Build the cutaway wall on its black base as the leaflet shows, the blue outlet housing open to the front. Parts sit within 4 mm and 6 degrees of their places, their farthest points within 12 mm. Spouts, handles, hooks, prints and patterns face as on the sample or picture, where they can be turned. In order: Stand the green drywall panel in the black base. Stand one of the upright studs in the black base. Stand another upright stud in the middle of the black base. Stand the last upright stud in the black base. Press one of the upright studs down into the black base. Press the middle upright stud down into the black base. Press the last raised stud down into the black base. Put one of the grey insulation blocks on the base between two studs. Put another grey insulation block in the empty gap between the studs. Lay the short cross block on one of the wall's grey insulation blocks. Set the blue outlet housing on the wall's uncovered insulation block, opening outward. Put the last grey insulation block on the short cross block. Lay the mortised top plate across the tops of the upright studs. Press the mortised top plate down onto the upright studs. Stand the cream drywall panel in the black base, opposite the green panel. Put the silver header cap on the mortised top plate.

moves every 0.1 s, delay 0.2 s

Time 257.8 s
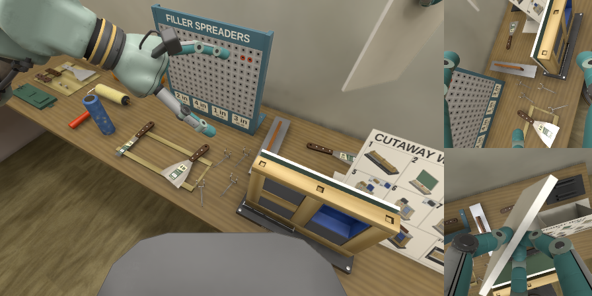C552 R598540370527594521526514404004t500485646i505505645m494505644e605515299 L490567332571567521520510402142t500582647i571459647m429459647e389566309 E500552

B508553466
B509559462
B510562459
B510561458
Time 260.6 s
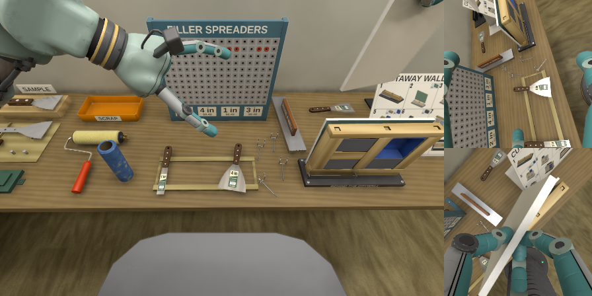C552 R598540370527594520526514404004t500485646i505505645m494505644e606516298 L490567332571567521520510402142t500582647i571459647m429459647e390565309 E500551

B478557462
B477561458
B478560457
B479557459
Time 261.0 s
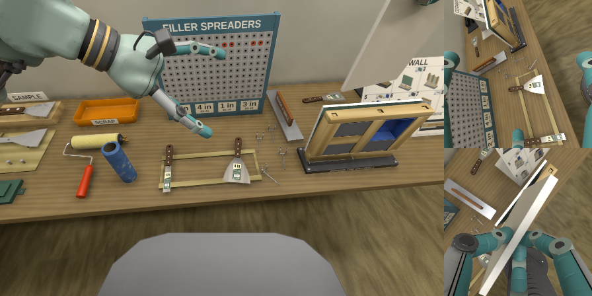C552 R596539369527594521526514404004t500485646i505505645m494505644e604514298 L488567331571567522520510403142t500582647i571459647m429459647e387566307 E500551

B481550464
B484541471
B489530479
B493518488
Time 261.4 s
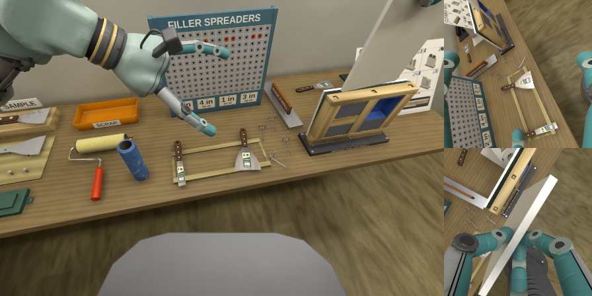C552 R598540370527594521526514404004t500485646i505505645m494505644e607516300 L490567332572567521520510402142t500582647i571459647m429459647e391566310 E500552

hold
hold
hold
hold
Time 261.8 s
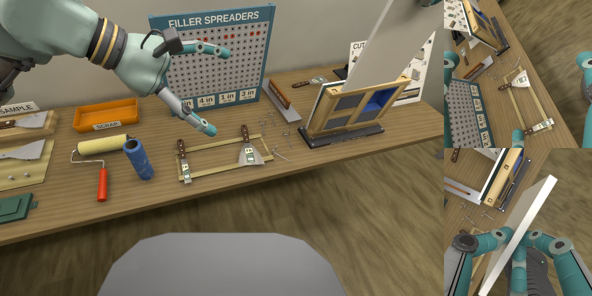C551 R599539370528594521526514404004t500485646i505505645m494505644e608516300 L491567332572566521520510402142t500582647i571459647m429459647e393566310 E500552

hold
hold
hold
hold
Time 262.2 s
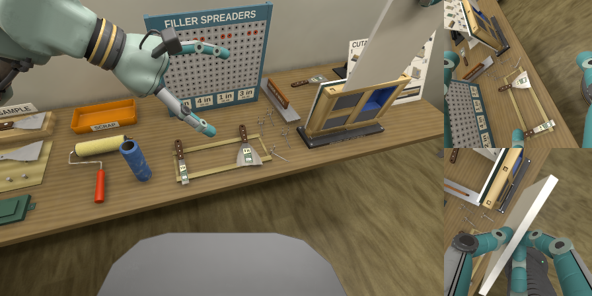C552 R598540370527594521526514404004t500485646i505505645m494505644e605515298 L490567332571567521520510402142t500582647i571459647m429459647e389566308 E500551

hold
hold
hold
hold
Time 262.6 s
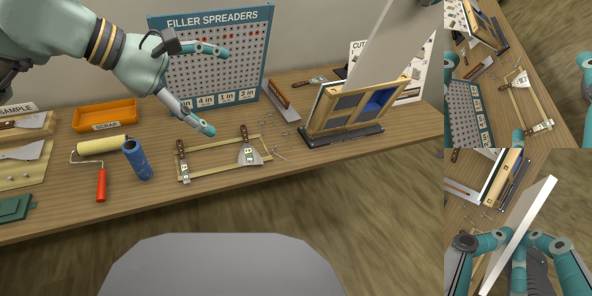C552 R598539370527594521526514404004t500485646i505505645m494505644e606515299 L490567332571567521520510403142t500582647i571459647m429459647e390566309 E500552

hold
hold
R500511500497498502500
R503526502493496504500
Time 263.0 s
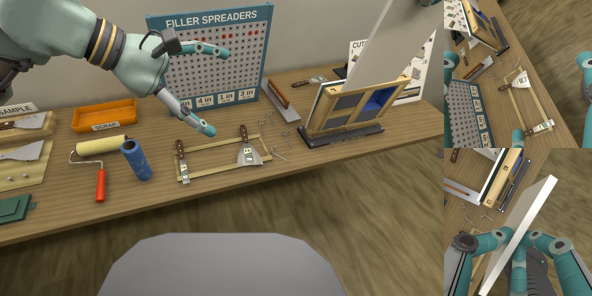C552 R598540370527594521526514404004t500485646i505505645m494505644e606515299 L490567332571567521520510402142t500582647i571459647m429459647e390566309 E500551

R506545505490495505500
R509555508489495505500
R510563510491496503500
R511566511493497502500
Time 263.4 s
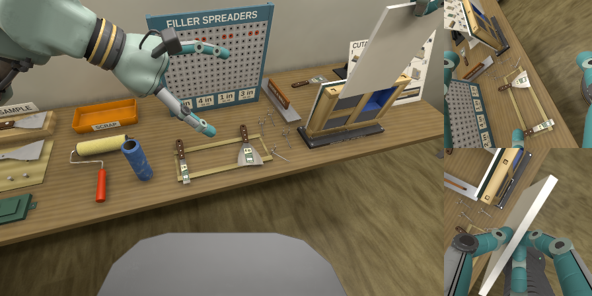C552 R599546371524596516528509404004t500485646i505505645m494505644e607519301 L490567332571567521520510402142t500582647i571459647m429459647e390566309 E500552

R511567511496499501500
R512567511
R512568511501501499500
R512568512503502499500
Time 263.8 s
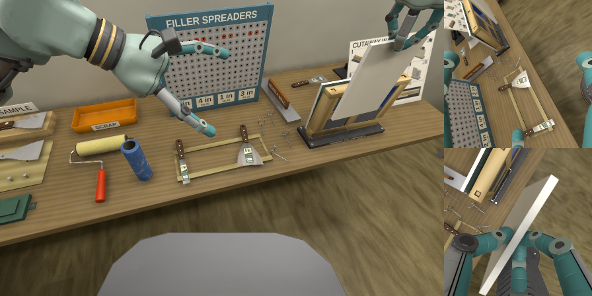C552 R602567374520598508531502405004t500485646i505505645m494505644e608532304 L490567332571567521520510402142t500582647i571459647m429459647e390566309 E500551

R512567513506504498500
R511563515509504497500
R509554515512504495500
R506544515512503495500
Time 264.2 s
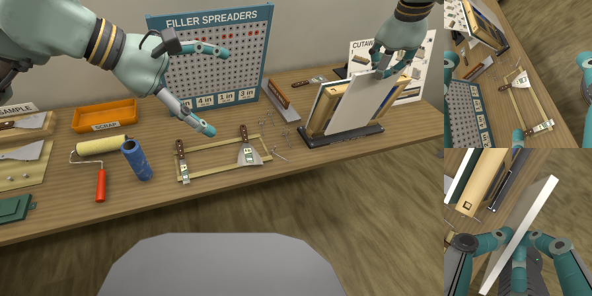C552 R606588379521597509529503404004t500485646i505505645m494505644e611546306 L490567332571567521520510402142t500582647i571459647m429459647e390566309 E500552

R502532514509502496500
R499523513
R497515510
R496510507
